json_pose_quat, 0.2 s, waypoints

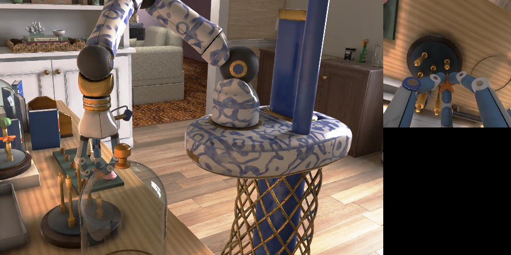R 494 61 156, 0 0 -100, 15 99 0, 15, tips 0 -11 146, 9 5 146, -22 12 146. Base. Camera 731 856 547, -49 -81 -33, -86 51 4
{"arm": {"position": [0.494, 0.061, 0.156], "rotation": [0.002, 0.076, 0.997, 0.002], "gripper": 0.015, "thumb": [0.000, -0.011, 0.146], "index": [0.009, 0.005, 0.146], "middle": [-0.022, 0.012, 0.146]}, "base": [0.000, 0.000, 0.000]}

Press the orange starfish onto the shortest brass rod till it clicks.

{"arm": {"position": [0.493, 0.060, 0.146], "rotation": [0.002, 0.070, 0.998, 0.002], "gripper": 0.000, "thumb": [0.000, -0.004, 0.142], "index": [0.001, 0.001, 0.142], "middle": [-0.012, 0.005, 0.142]}}
